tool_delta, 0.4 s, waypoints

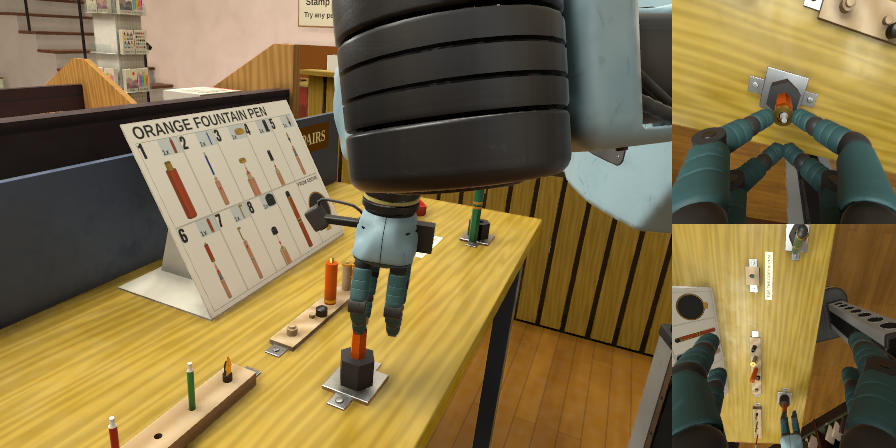R 213 67 902, 0 100 0, 91 0 -42, 112, tips 19 -66 131, 19 66 131, -19 66 131, -19 -66 131. L 61 303 529, -3 100 2, 24 -1 97, 13, tips 19 14 131, 19 -16 131, -19 -7 131, -19 5 131. Base. Camera 397, 1 34 94, 100 -4 0

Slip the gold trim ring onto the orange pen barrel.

R500500500t500500500i500500500m500500500 L500500506500500500487t500495498i500509497m500507497r500493497 B500500500
